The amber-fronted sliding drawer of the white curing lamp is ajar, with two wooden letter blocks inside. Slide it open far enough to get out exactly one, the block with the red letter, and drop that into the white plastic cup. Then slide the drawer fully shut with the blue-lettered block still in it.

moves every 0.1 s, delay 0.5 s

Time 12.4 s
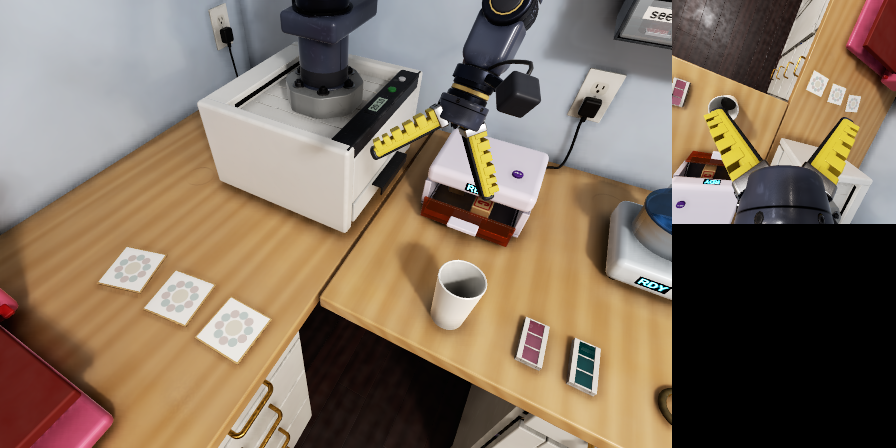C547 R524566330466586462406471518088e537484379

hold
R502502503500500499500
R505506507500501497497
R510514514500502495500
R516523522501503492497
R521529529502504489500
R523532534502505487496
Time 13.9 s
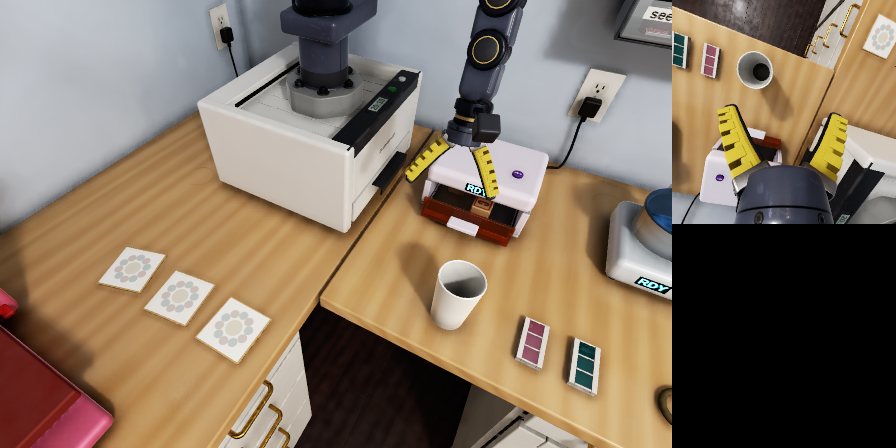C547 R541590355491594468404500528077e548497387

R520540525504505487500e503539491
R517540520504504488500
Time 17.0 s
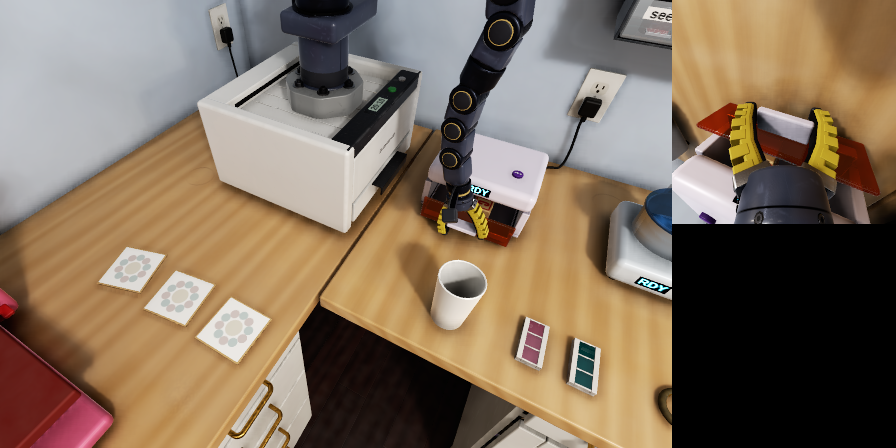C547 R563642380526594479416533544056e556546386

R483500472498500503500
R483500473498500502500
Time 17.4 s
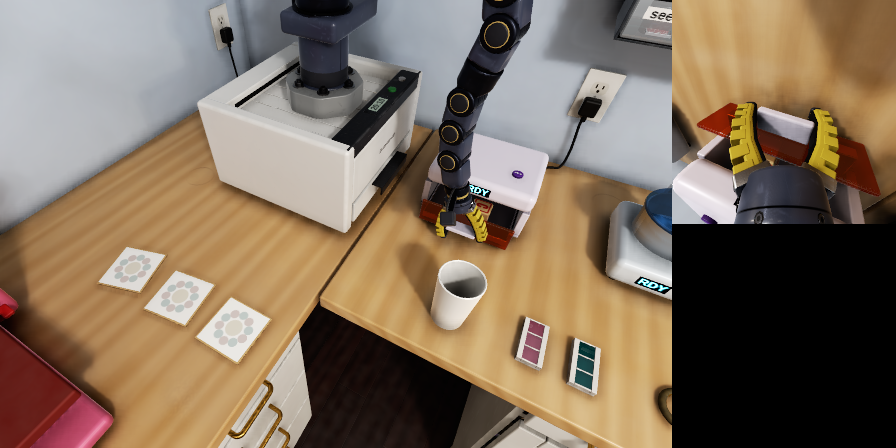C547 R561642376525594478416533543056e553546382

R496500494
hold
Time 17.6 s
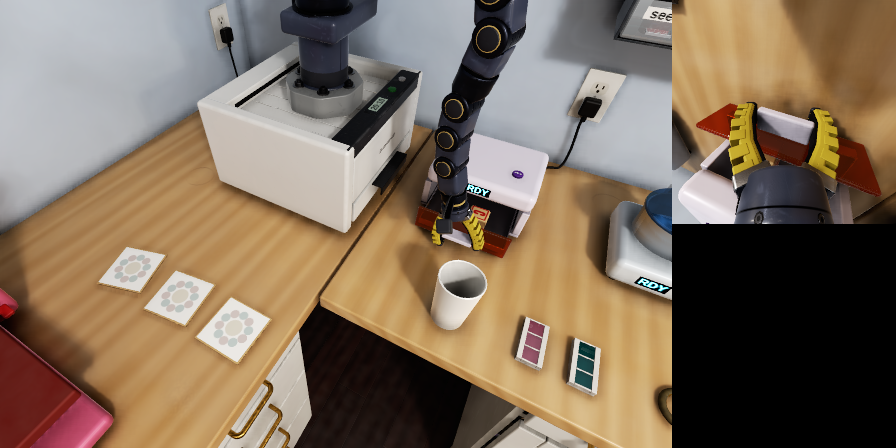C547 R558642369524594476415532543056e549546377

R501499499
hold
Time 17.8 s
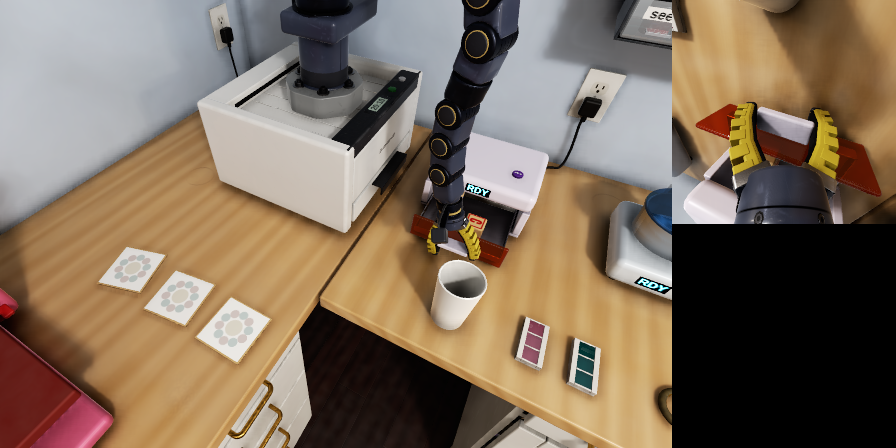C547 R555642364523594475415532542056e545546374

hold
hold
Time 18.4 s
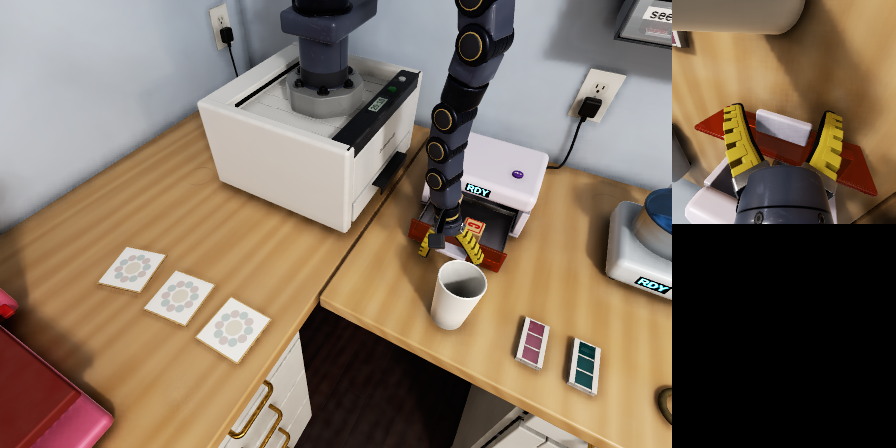C547 R554642363522594475415531542072e544546373

R496460505
R500460510501500499495
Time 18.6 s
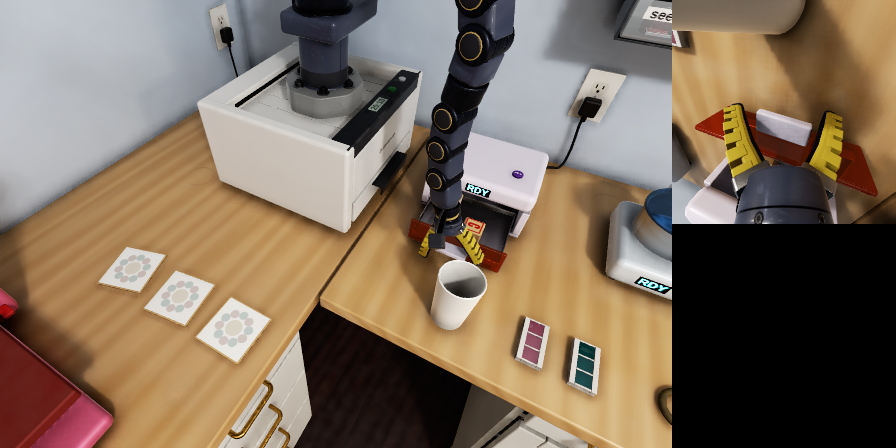C547 R554641363522594475415531542072e544545373

R512477519502500499500
R525496527503500500497e523495520
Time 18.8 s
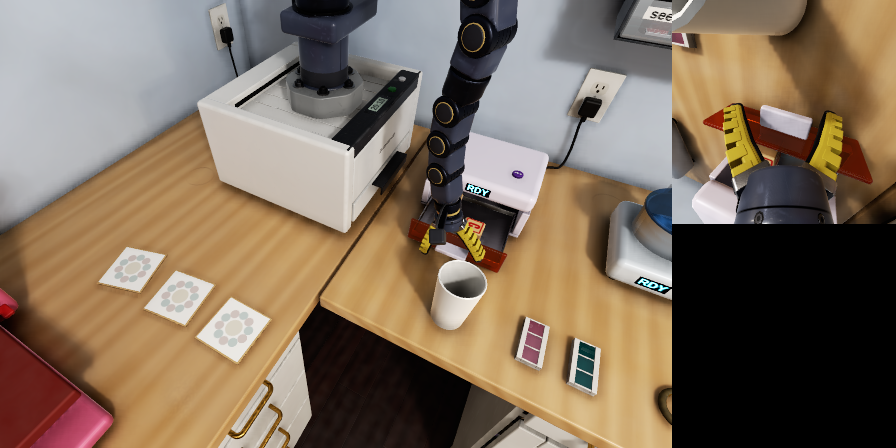C547 R553637363522594475415531542072e544541373

R527509529503500500500
R524513526503500500500
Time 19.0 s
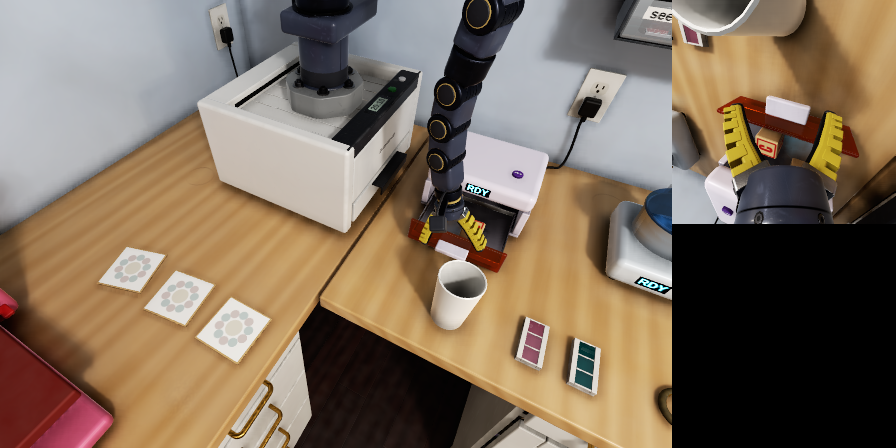C547 R552628364522594475415531542072e544532374

R516510518
R510505510501500500500
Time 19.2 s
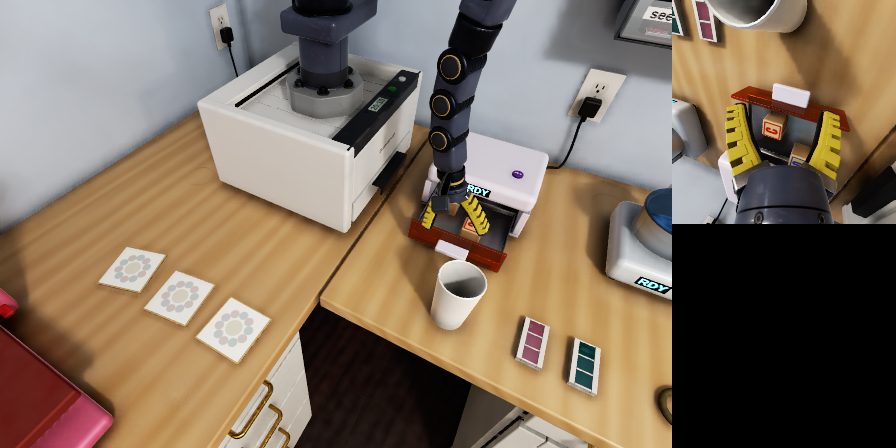C547 R554622368523594476415531543068e546526377

R505502504501500500500
R502501501501500500497
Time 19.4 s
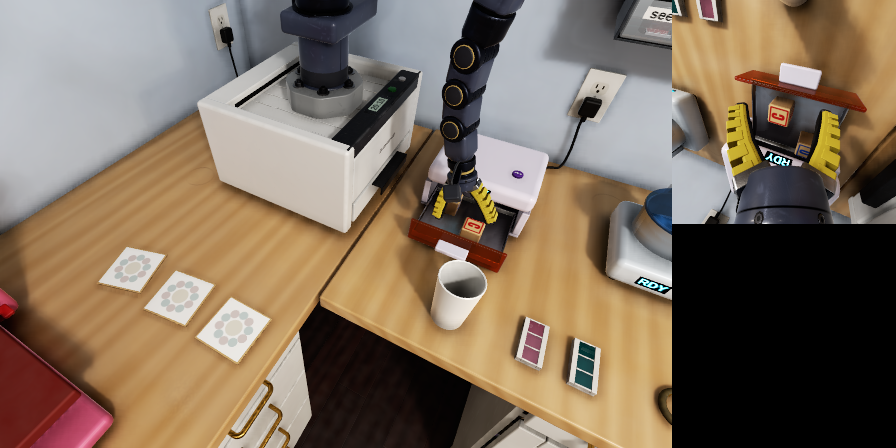C547 R560624375523595478415530543066e552528382

hold
hold
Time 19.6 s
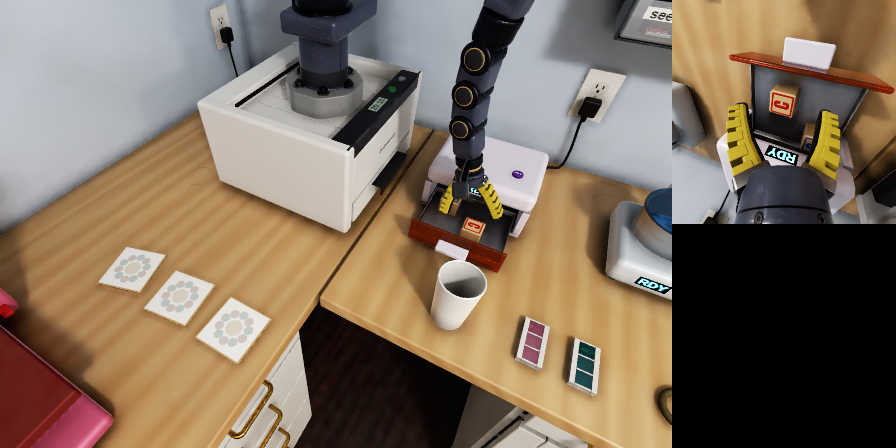C547 R564626379522595479415529544066e556530385

R501500500
hold
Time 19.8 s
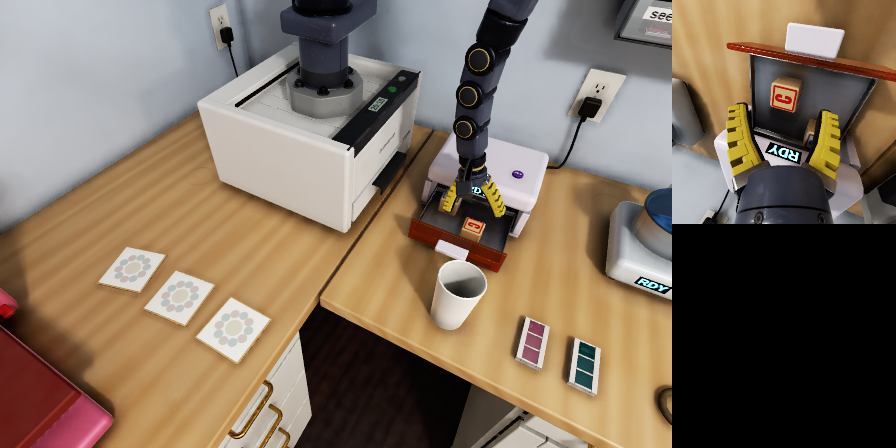C547 R565627380522595480415529544066e557530386

R500500500
hold
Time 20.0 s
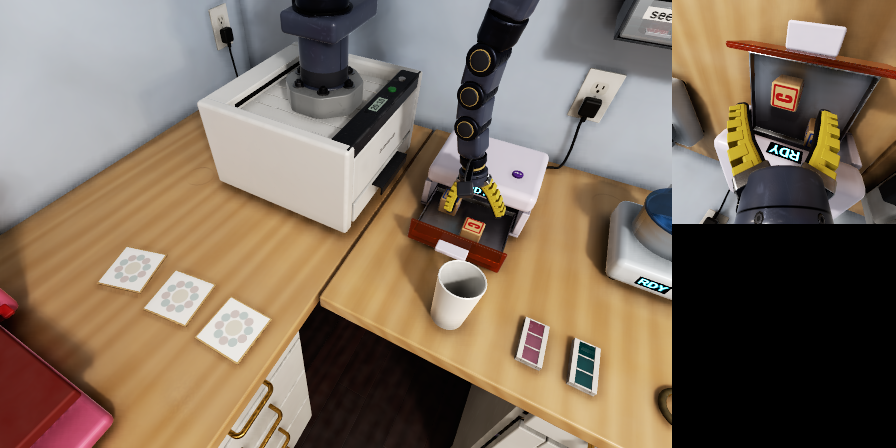C547 R565627380522596481415529544065e557530386

hold
R501506500
R501513499500500500497
R502520499
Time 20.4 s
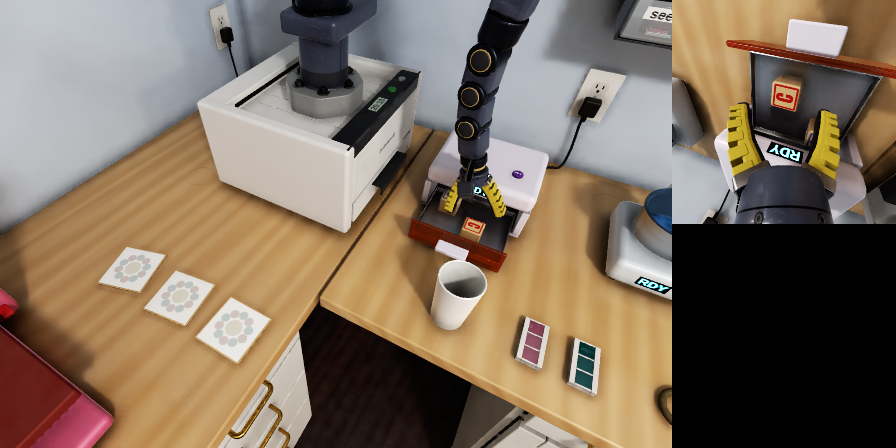C547 R565627380522596481415529544065e557530386

R502524499
R502521499
R502516498
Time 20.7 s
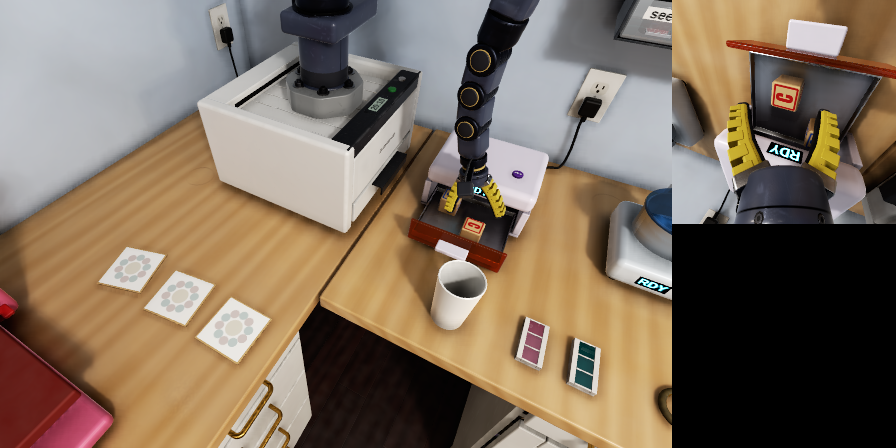C547 R566628380522595480415529544065e557531386

R501508499
hold
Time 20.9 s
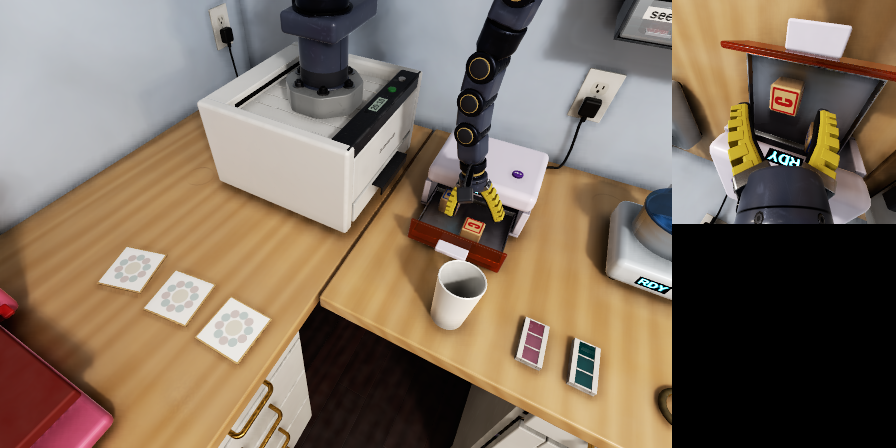C547 R566632380522596481415529544063e558536386

R500500500500500500460
R500500500500500500460
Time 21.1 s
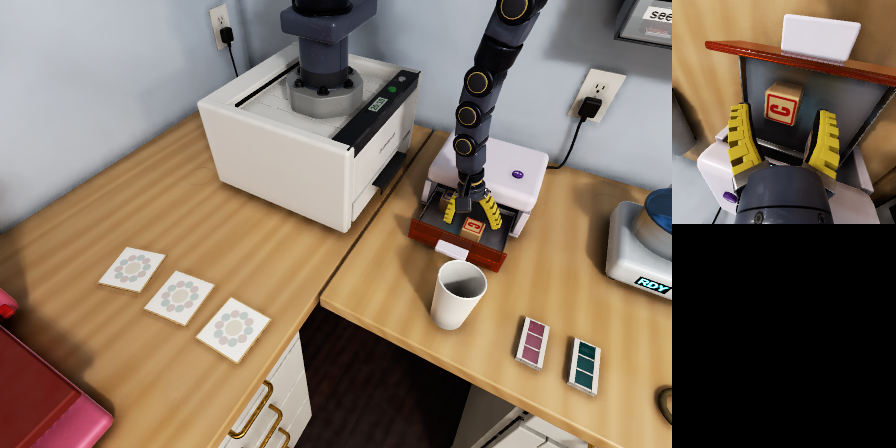C547 R567638380522596481415529544063e558541386

R500500500500500500460
R499500500500500500473
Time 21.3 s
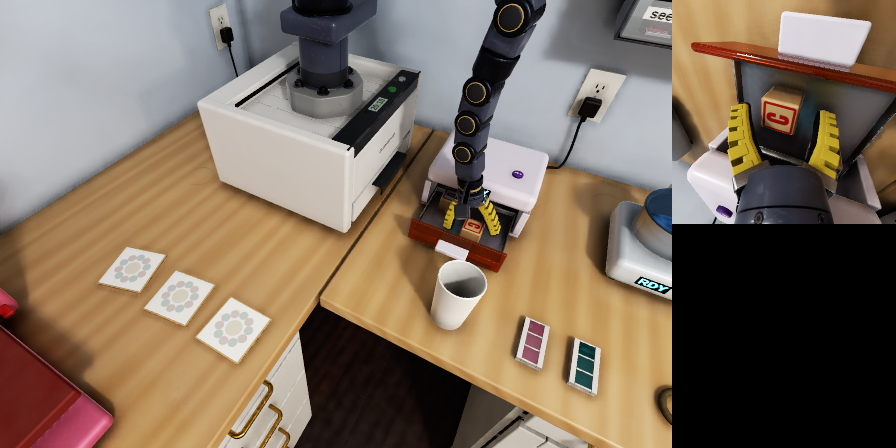C547 R567639379522596481415529544063e558543386

hold
hold
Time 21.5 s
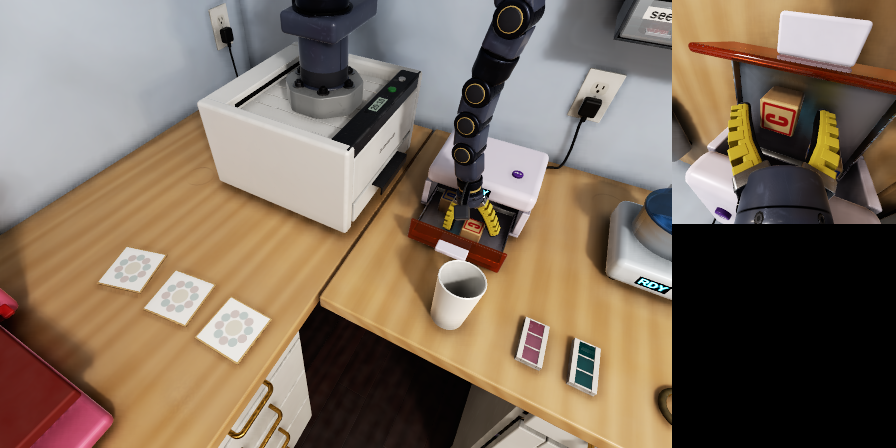C547 R567639379522596481415529544063e558543386

hold
hold
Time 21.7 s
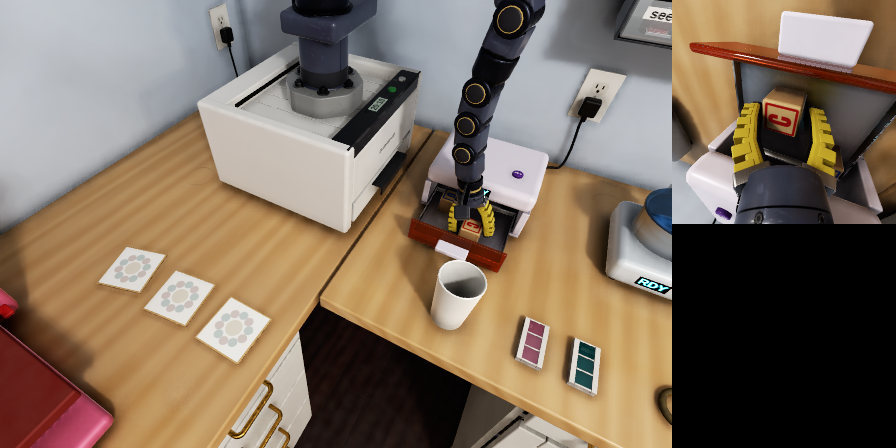C547 R567639379522596481415529544038e558542386

R500495500
R500488499
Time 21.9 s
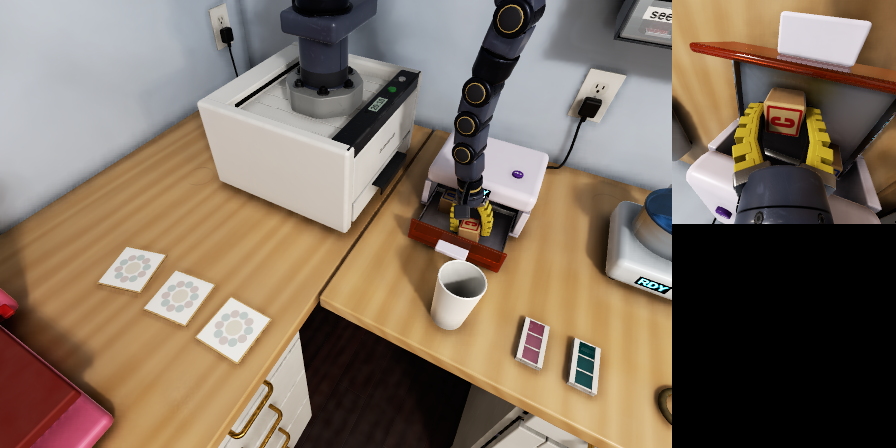C547 R567639379522596481415529544038e558542386

R499476497
R498465495
R497458492
R495454488500502500500
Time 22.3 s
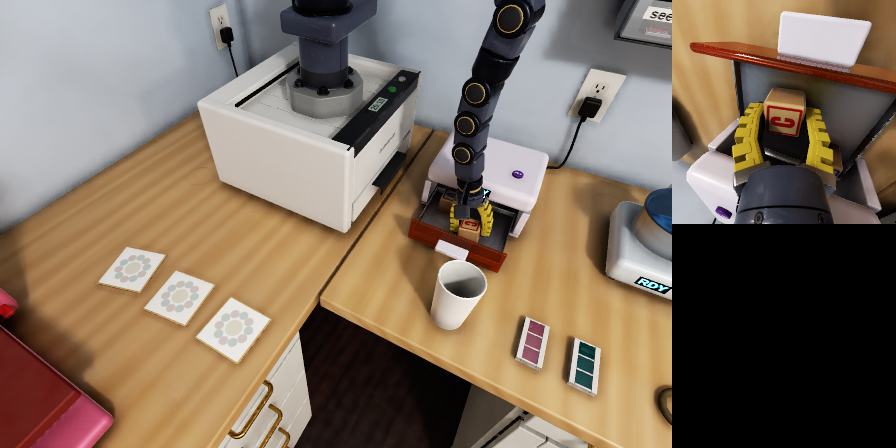C547 R567639379522596481415529544038e558542386

R491458479500505500500
R486467471501507500500
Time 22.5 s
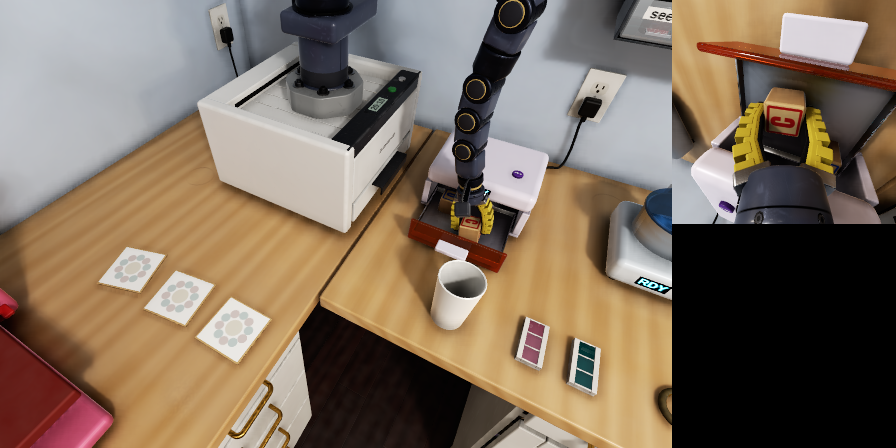C547 R566635379522595481415529544038e558537386

R482479463501510501500
R480489457500512501500
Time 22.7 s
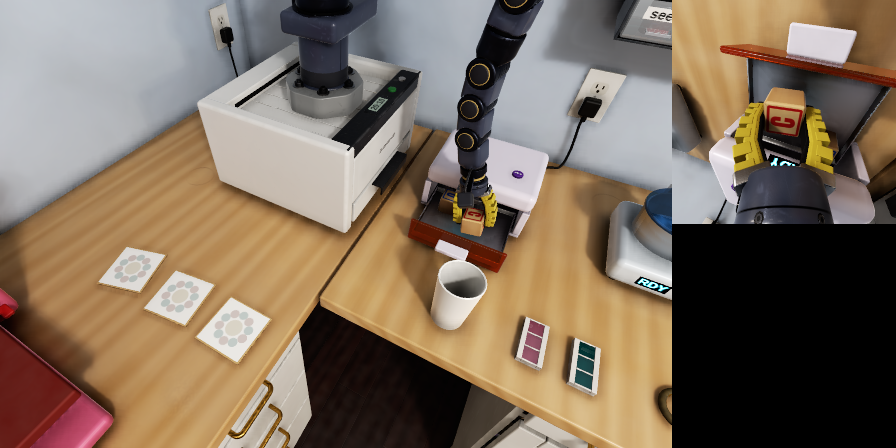C547 R566627378523595480415529544038e556528385

R479495455500513500500
R480498454499513499500
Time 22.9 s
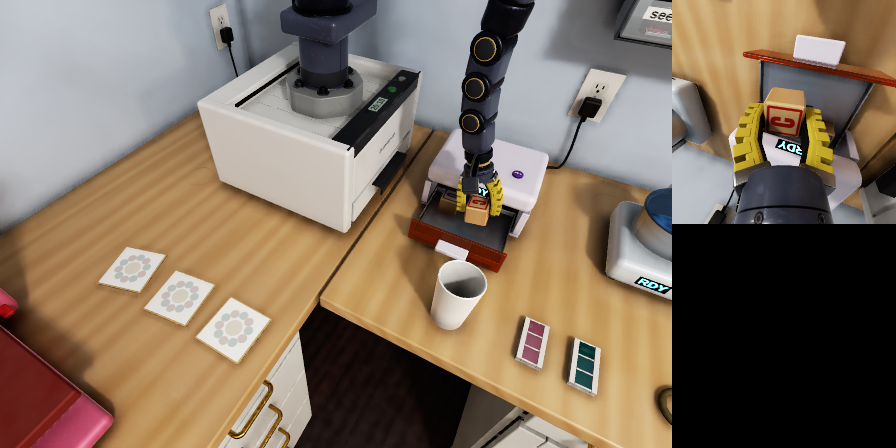C547 R565617375522595480416530546038e553518383

R481500458500512500500
R484500463499511500500
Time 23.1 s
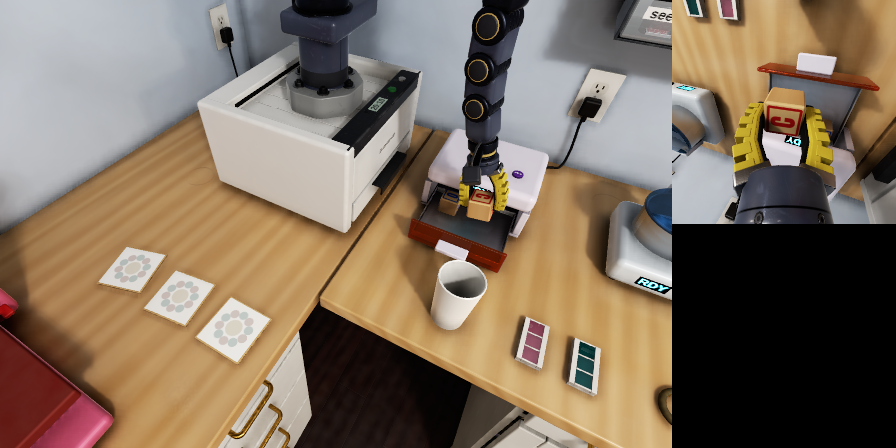C547 R560610365520596479420529553038e547513378

R488500475499508500500
R493500486500504500500
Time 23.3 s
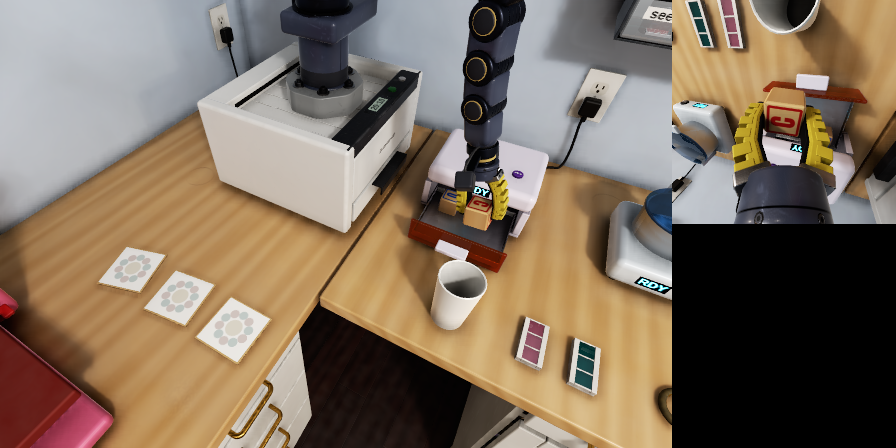C547 R557609358518596477424528558038e542512372

R497500493500502500500
R499500497
